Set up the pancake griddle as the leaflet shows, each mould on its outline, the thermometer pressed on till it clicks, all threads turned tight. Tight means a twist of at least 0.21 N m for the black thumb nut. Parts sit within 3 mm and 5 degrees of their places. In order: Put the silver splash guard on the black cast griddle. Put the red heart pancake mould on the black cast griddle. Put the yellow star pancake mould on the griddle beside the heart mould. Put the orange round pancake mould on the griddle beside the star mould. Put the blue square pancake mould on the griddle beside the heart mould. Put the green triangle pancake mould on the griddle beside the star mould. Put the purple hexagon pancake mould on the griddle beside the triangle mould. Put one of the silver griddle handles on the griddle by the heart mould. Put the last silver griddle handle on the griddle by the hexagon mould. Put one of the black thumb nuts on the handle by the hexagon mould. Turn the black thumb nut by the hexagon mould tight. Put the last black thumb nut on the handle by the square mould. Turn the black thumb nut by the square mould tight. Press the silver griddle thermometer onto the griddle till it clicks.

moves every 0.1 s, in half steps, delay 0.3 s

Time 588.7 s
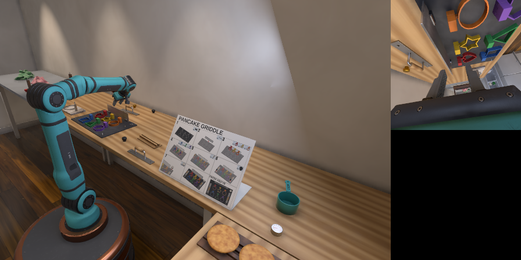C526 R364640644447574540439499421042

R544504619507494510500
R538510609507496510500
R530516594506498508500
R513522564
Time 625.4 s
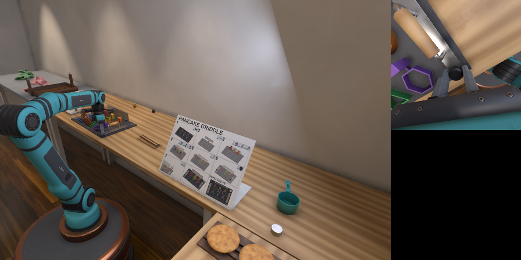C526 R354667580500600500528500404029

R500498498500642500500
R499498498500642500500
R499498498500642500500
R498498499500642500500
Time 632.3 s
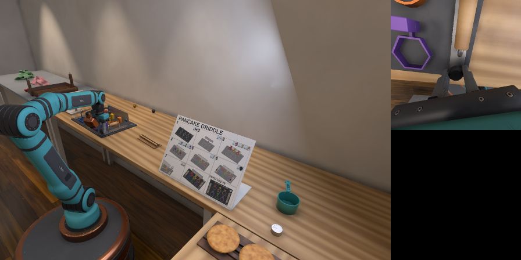C526 R354668580500600500594500465029

R499498498500624500500
R499498498500638500500
R499498499500640500500
R498498499500642500500
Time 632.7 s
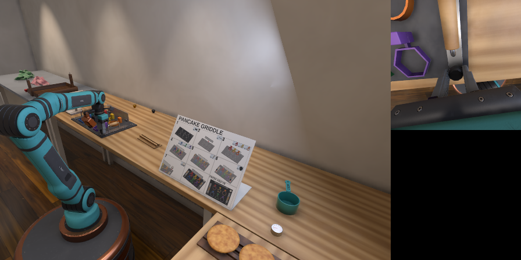C526 R354668580500600500572500430029

R498498499500642500500
R498498500500642500500
R498498498500642500500
R500498498500642500500
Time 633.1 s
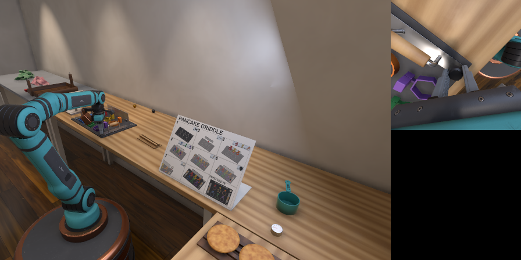C526 R354668580500600500497500400029

R499498498500642500500
R499498498500642500500
R498498499500642500500
R498498499500642500500
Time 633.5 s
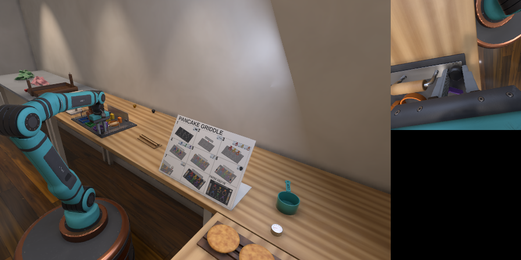C526 R354668580500600500424500435029

R498498499500642500500
R498498500500642500500
R498498500500642500500
R500498500500640500500
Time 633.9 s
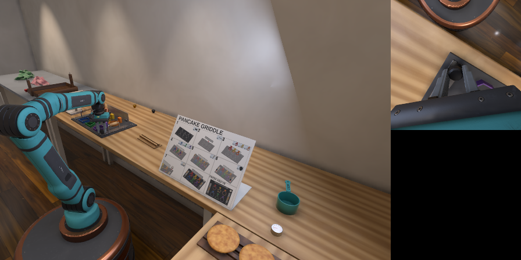C526 R354668580500600500401500513029

R499498498500640500500
R499498499500642500500
R498498499500642500500
R498498499500642500500
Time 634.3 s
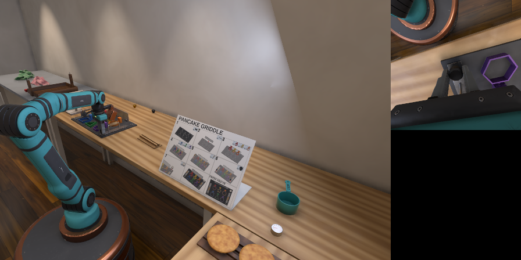C526 R354668580500600500443500582029

R500498500500642500500
R500498500500642500500
R500498500500642500500
R499498498500642500500
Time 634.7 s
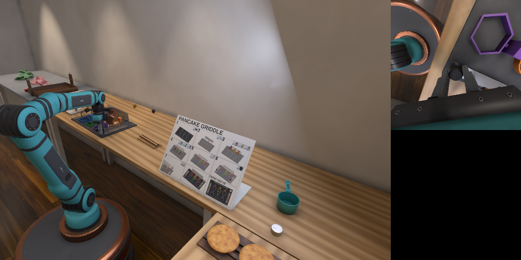C526 R354668580500600500523500597029

R499498498500642500500
R498498499500634500500
R498498499500596500500
hold
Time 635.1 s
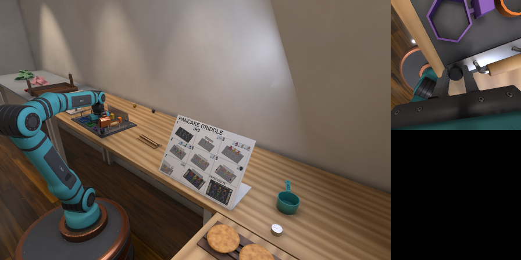C526 R354668580500600500588500548029

hold
hold
hold
R500498498500500500515
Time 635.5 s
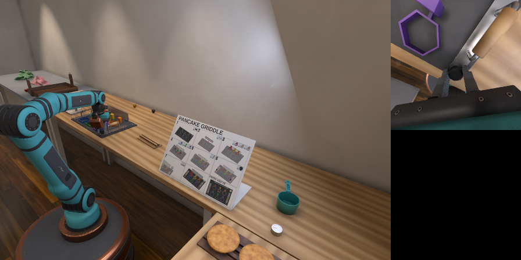C526 R354668580500600500600500509029

hold
hold
hold
R498500500500492500500
R498500500500454500500
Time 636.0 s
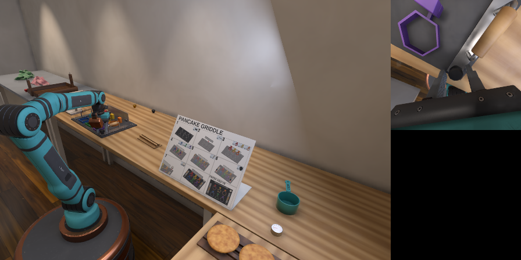C526 R354668580500600500600500508044

R498498500500410500500
R498498498500376498500
R499498497501362498500
R499498497500358500500
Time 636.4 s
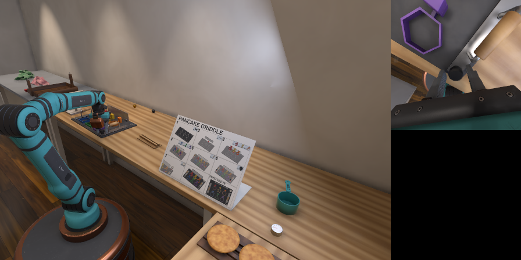C526 R354668581500600500595500530044

R498498499500358500500
R500498500500358500500
R499498498502358499500
R500498498500358500500
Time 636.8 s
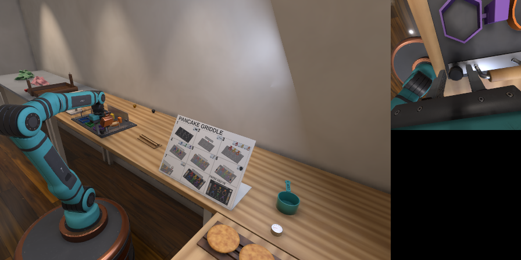C526 R354668580500600500543500590044

R498498498500360500500
R498498500500360500500
R498498499500358500500
R499498497500358500500
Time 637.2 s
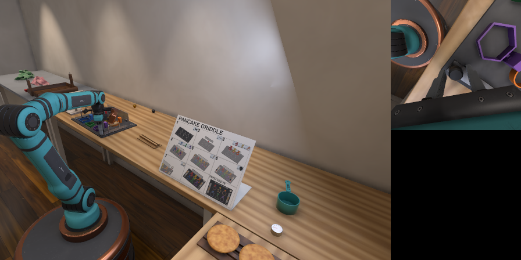C526 R354668580500600500462500593044

R500498497500358500500
R499498498501358502500
R500498500501358502500
R500500500500358500500
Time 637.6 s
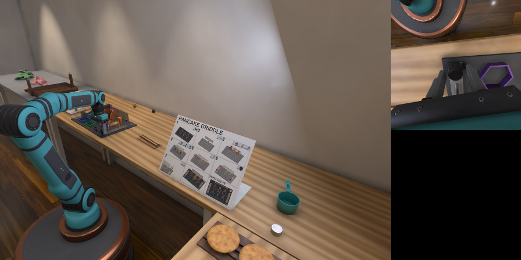C526 R354668580501600500406501534044

R500500498500360500500
R499498498500360500500
R499498497500358500500
R498498499500358500500
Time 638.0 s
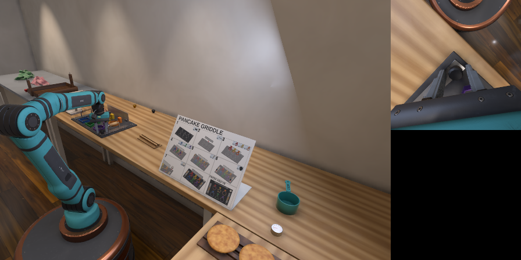C526 R354668581500600500412500453044

R500498500500358500500
R500498500500358500500
R500498500500358500500
R498498498500358500500
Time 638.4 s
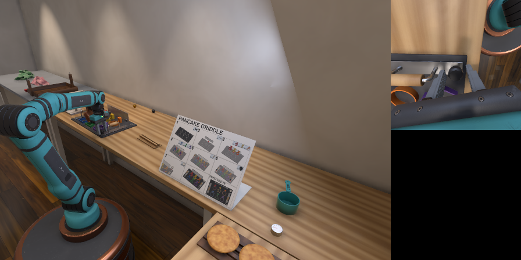C526 R354668580500600500475500403044

R498498498498360500500
R499498497498360499500
R500498500498366499500
R500498500500404500500
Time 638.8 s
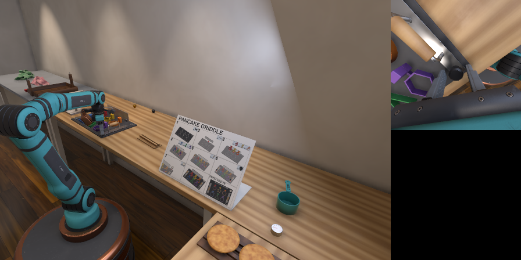C526 R354668580500600500555500417044

hold
R499500498500484500500
hold
hold
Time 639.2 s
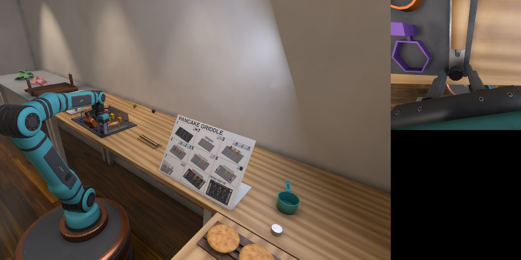C526 R354668581500600500593500464044

hold
R497498499500500500460
R497498499500500500460
R499498498500500500460
R499498498500500500490
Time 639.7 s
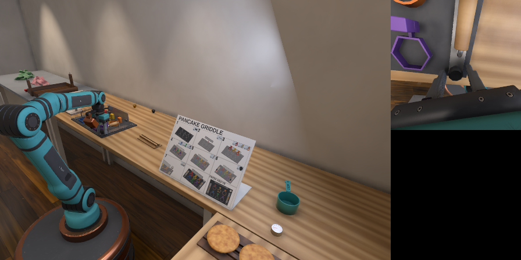C526 R354668580500600500594500465044

R499498498500524500490
R499498498500570500490
R499498498500612500500
R499498498500634500500
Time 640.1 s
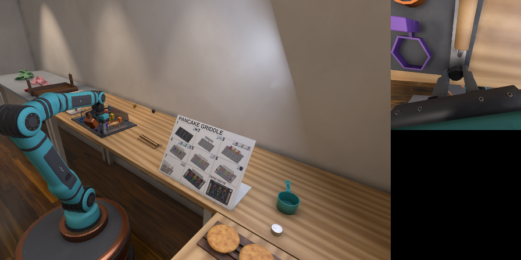C526 R354668580500600500594500465029

R499498498500640500500
R498498499500640500500
R498498499500642500500
R498498499500642500500
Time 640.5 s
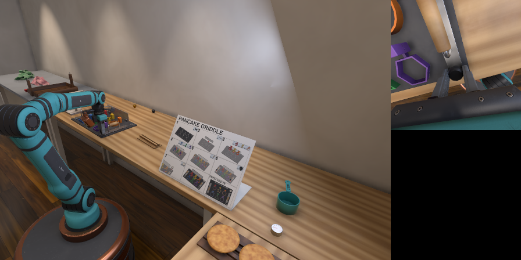C526 R354668580500600500556500417029

R498498498500642500500
R500498498500642500500
R499498498500642500500
R499498498500642500500
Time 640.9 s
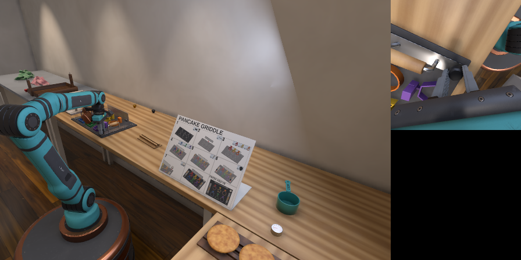C526 R354668580500600500476500403029

R499498499500640500500
R498498499500640500500
R498498499500642500500
R498498500500642500500
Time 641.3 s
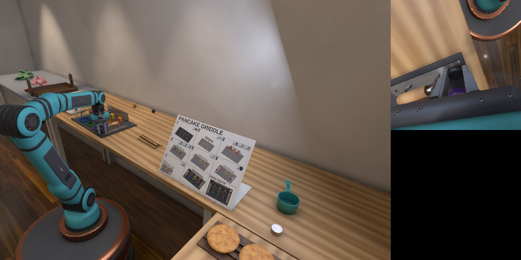C526 R354668580500600500412500453029

R498498500500642500500
R500498500500642500500
R499498498500642500500
R499498498500642500500
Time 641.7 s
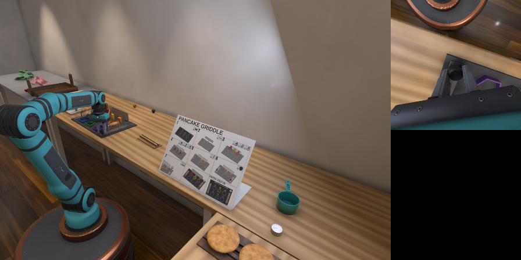C526 R354668580500600500406500533029

R498498499500642500500
R498498499500642500500
R500498500500642500500
R500498500500642500500
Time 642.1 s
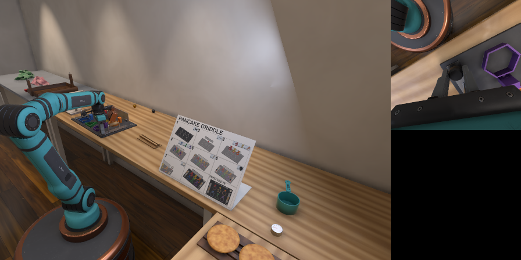C526 R354668580500600500461500592029

R500498500500642500500
R499498498500642500500
R499498498500642500500
R499498499500642500500
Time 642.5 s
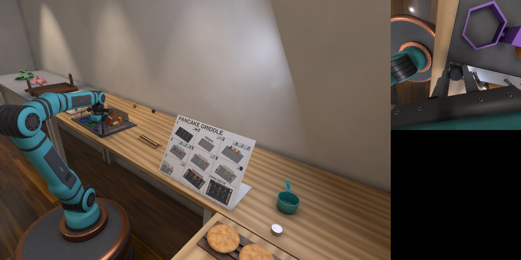C526 R354668580500600500543500590029

R498498499500616500500
R498498499500572500500
hold
hold
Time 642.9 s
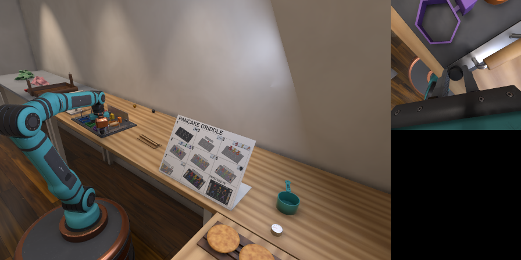C526 R354668580500600500596500529029

hold
hold
R500498498500500500515
hold
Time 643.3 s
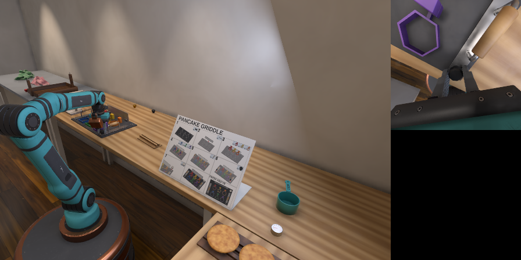C526 R354668580500600500600500508029

hold
hold
R498498500500476500500
R498498500500432500500
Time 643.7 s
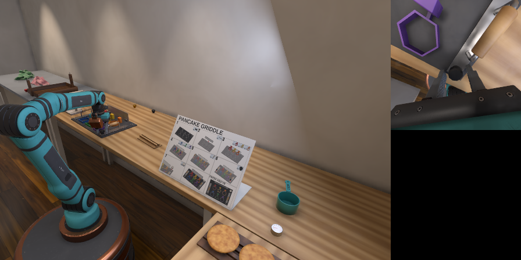C526 R354668580500600500600500508044

R498498500500392500500
R498498498500372500500
R499498497500364500500
R498498499500364500500
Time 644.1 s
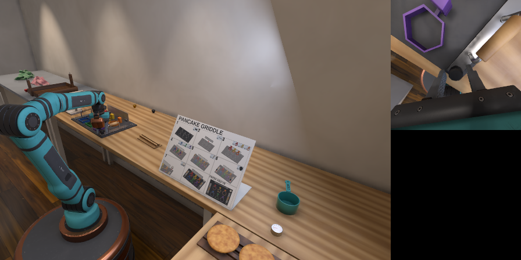C526 R354668581500600500592500538044

R499498499501362499500
R499498498502362499500
R499498498502362499500
R500498498500362500500
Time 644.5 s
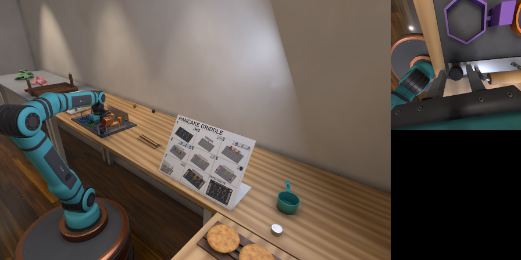C526 R354668581500600500537500593044

R500498498500362500500
R500498498500362500500
R498498499500364500500
R498500499500364500500
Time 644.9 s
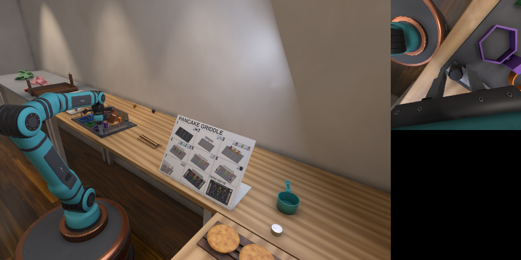C526 R354668580500600500458500591044

R499500499500362500500
R499498498500362500500
R499498498500362500500
R500498498500364500500
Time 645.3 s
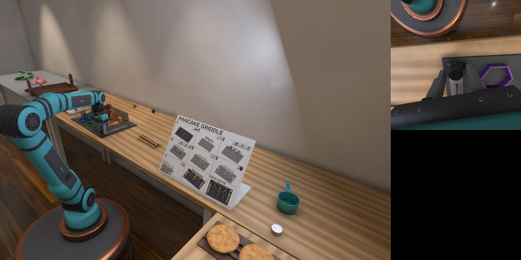C526 R354668580500600500405500532044

R500498498500362500500
R500498500500362500500
R498498499500362500500
R498498499499364502500
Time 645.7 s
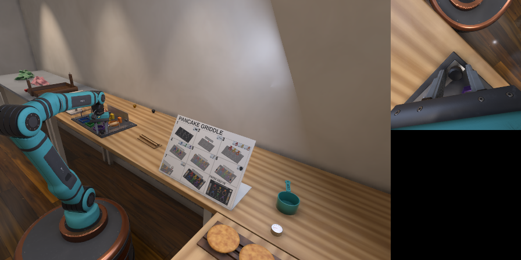C526 R354668580501600500411501454044

R499498498498388501500
R500498500500430500500
hold
R500498498500492500500
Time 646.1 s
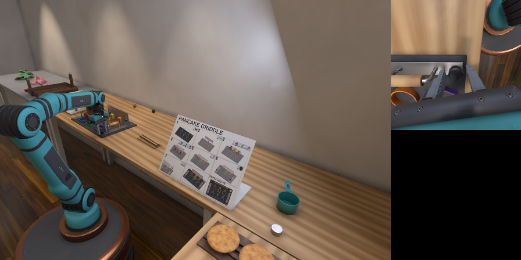C526 R354668580500600500470500405044

hold
hold
R498500498500500500460
R498500498500500500460
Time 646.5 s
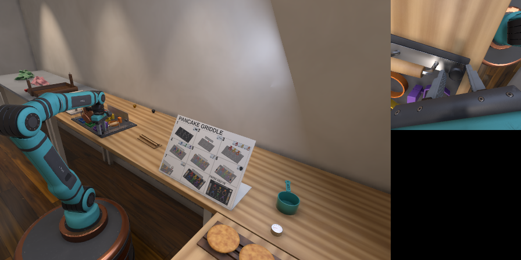C526 R354668580500600500483500401044

R498498498500500500469
hold
R500498498500508500500
R500498498500544500500
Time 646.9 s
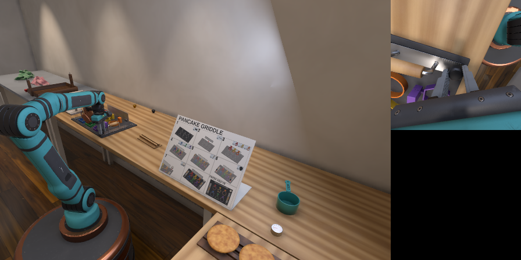C526 R354668580500600500483500401029

R500498498500584500500
R500498498500616500500
R499498498500628500500
R499498498500632500500
R499498499500632500500
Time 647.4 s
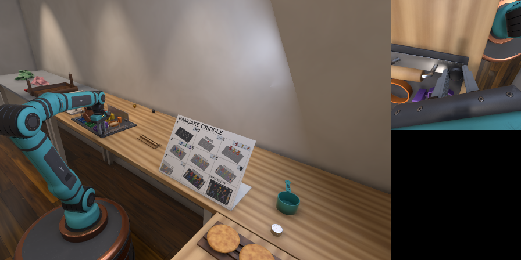C526 R354668580500600500455500411029

R498498499500632500500
R498498499500632500500
R498498500500632500500
R498498500500632500500
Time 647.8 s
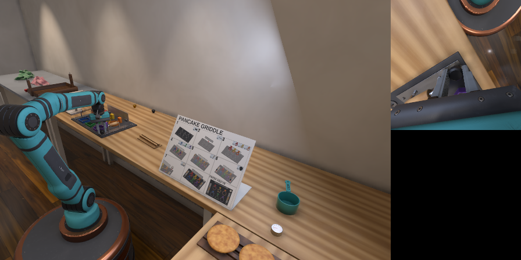C526 R354668580500600500406500467029

R500498500500632500500
R499498498500632500500
R499498498500632500500
R499498499500632500500
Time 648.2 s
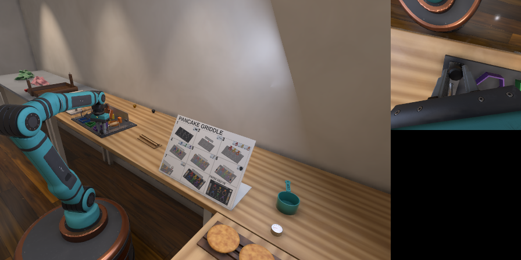C526 R354668580500600500410500543029

R498498499500632500500
R498498499500632500500
R498498499500632500500
R500500500500626500500
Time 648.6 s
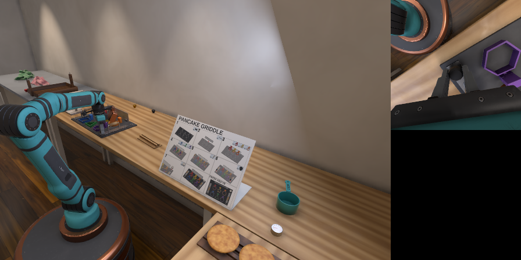C526 R354668580500600500466500594029

R500500500500590500500
R499500498500550500500
hold
hold
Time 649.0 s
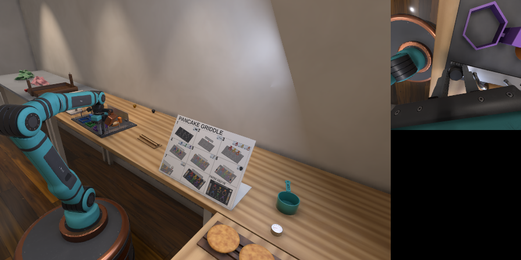C526 R354668580500600500538500593029

hold
hold
R499498498500502500515
hold
hold
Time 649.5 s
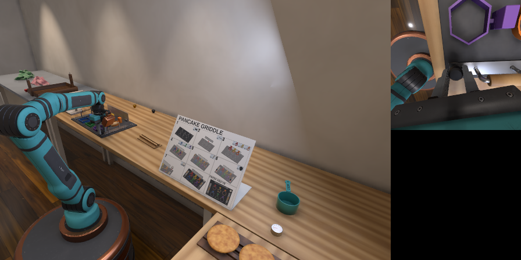C526 R354668580500600500550500587029

hold
R500484500
R500460500
R492434514
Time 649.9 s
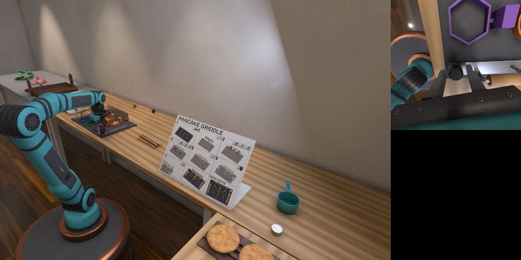C526 R354668580500600500550500586044

R479418540
R481424574497496495500
R498440603493486488500
R521460617491476480500
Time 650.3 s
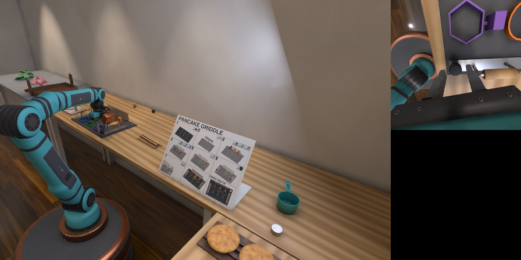C526 R353659583500600500550500586044

R542472623488470475500
R557478617487466471500
R563482612488466468500
R567484607491466467500
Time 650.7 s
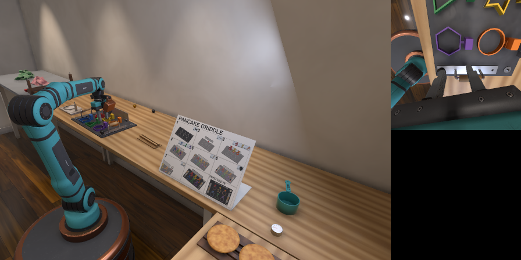C526 R355651601510599496541500591044

R570484605493464466500
R573486608495464466500
R575488610497464466500
R579492613498464466500
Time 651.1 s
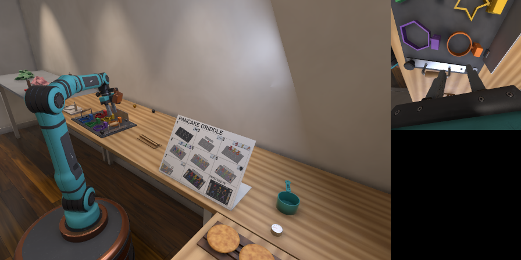C526 R366648620529596493522500598044

R581494614500464466500
R585498617502464468500
R587504617504464468500
R587508618505464470500
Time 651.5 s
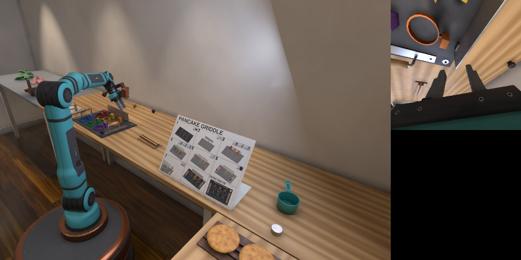C526 R378647639547588499501501600044

R587514617507464473500
R588516616508466475500
R587520615509466475500
R584522608510470478500
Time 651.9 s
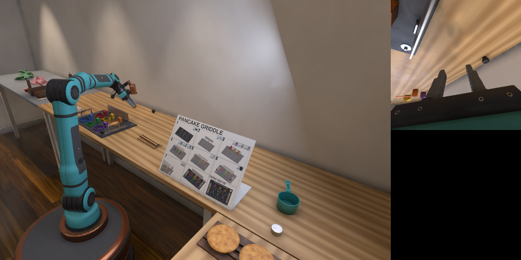C526 R393648660560579511480501598044

R579524599510472480500
R565528576507478486500
R549532549
R529526523504494495500
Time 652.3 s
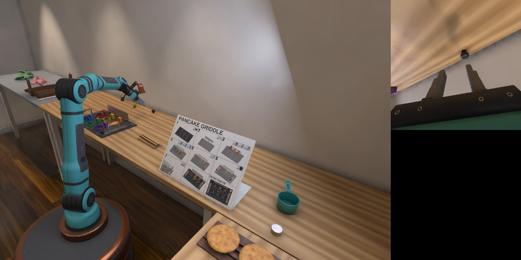C526 R407652679566570526463500593044

R516516507
hold
hold
hold
